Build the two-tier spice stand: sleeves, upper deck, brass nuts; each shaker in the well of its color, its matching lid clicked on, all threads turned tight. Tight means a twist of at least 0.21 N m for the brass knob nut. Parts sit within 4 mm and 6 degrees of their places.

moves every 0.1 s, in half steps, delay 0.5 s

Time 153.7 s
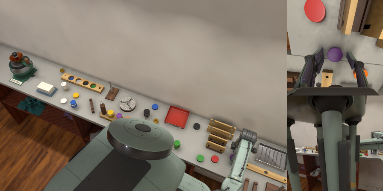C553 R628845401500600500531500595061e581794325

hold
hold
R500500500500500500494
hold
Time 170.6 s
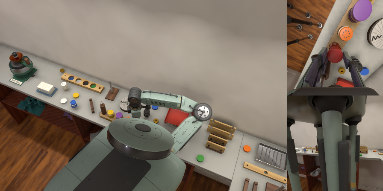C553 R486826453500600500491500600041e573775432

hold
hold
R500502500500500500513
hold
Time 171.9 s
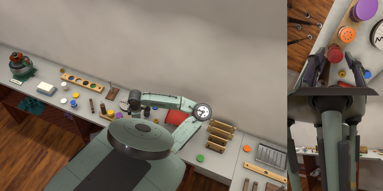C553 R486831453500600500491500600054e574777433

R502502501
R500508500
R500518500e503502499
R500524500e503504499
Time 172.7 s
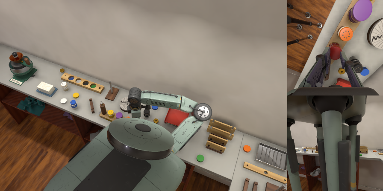C553 R486827453500600500491500600026e573776433

R500510500500500500503
R500490500
R500460500
R500430500e494468490
R503410499500502500500e491460486
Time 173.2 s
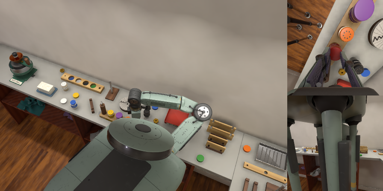C553 R486828453500600500491500600027e573776432

R507406499e492462485
R528416494500504500500e507476474
R551438488e527494460
R579460482498504499500e546514445
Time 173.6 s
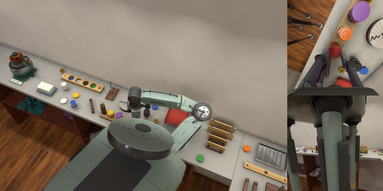C553 R486822453500600500491500600030e573775432

R599474479498504499500e559532434
R609488475498506499500e565528410
R612498475500506500500e557504376
R610504474500506500500e547500365
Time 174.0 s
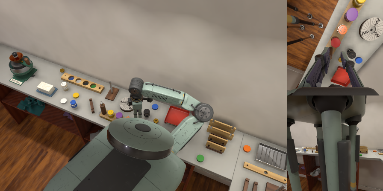C553 R492803451500600501493499600030e575768426

R610508474499506497500e535502367
R609512475499506497500e523506372
R609514475498506499500e510496368
R607516476500506500500e500500378
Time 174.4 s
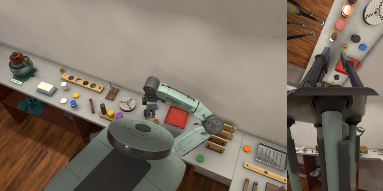C553 R513800447499600500497500600030e587773407

R609516477501506498533e491498387
R607516476499506497500e482494399
R608516475499508497500e482500412
R608518475501508498500e480502422
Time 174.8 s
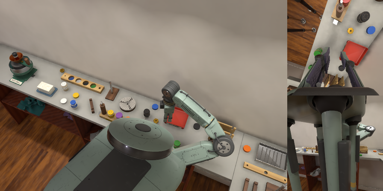C553 R534801442499600500501500600030e592774385

R609520477501506498500e482504434
R609520477499506497500e490514454
R609522477498506499500e489508461
R606524478500506500500e484498465
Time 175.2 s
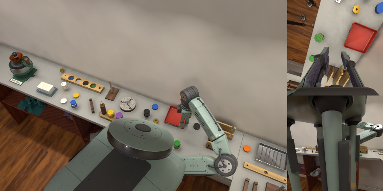C553 R556805437499600500506500600037e591774361

R609524477501506498500e490506472
R606524478501506498500e501520485
R609526477499506497500e506526492
R607526476499506497500e509524500
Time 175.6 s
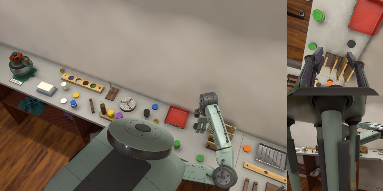C553 R582810431499600500511500599063e587776345

R603528479e504508502
R605532480501502498500e500492504
R603534479e505500512
R602538481e513518518
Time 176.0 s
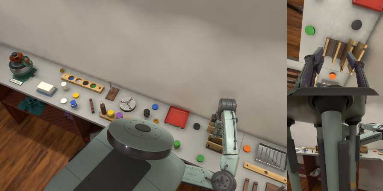C553 R605815426499600500515500599063e587779341

R601544482e520528526
R596554484e520532526
R584562485e518532523
R561566491
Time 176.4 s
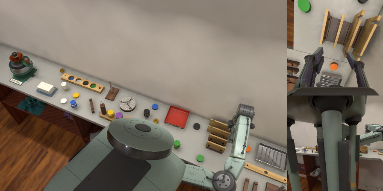C553 R624820421499600500517500599063e587780341

R536560496
R514538503
hold
hold
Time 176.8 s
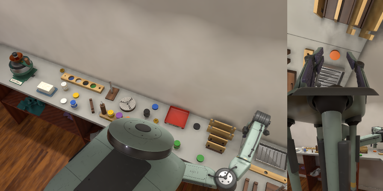C553 R645830416499600500517500599063e590785346

R499500502
hold
hold
R498512499500502500500
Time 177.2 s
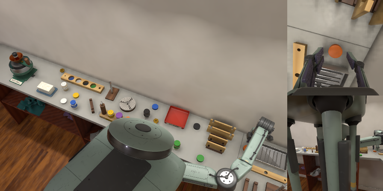C553 R652840415499600500517500599063e593791348

R496522500
R496524500
R500520500500500500482
R500514500
R500508500
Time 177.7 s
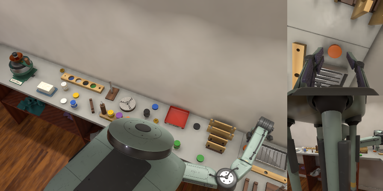C553 R652840415500600500517500599063e593791348

hold
hold
R500500500500500500493
hold
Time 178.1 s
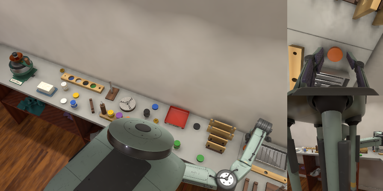C553 R651845415500600500518500598063e593794347

hold
hold
R500500500500500500494
hold
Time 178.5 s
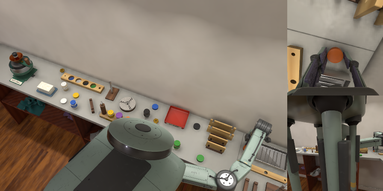C553 R651846415500600500518500598045e593794347

hold
R487470503
R473438504e490464493
R454420506e486452488
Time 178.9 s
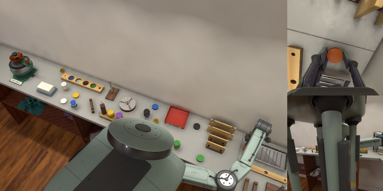C553 R651846415500600500518500598042e593794347

R436416505e482454482
R424424508e480458478
R417432509e478460477
R421448509
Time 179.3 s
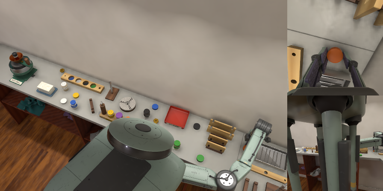C553 R650842416500600500518500598041e592791346

R434466506
R460484504
hold
hold
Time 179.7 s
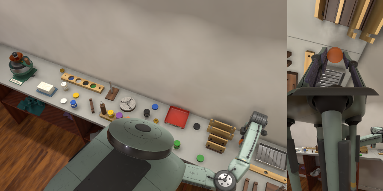C553 R638827417501600500518500598041e589784343

hold
hold
B499501500
B499504500
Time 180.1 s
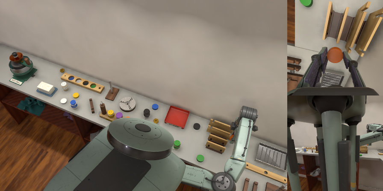C553 R625819418500600500518500598041e586779339

B498508500
B496511500
B495514500
B494517500
B493520500
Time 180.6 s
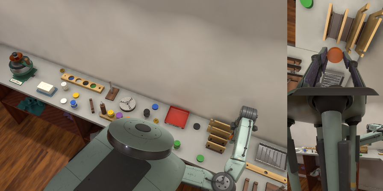C553 R624819418500600500518500598041e585779340

B492523500
B491526500
B491528500
B490531500
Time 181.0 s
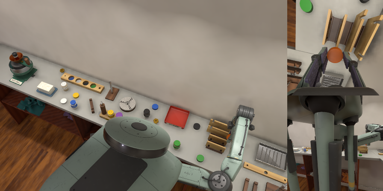C553 R620819420500600500518500598041e582779341

B489533500
B488535500
B487538500
B486540500
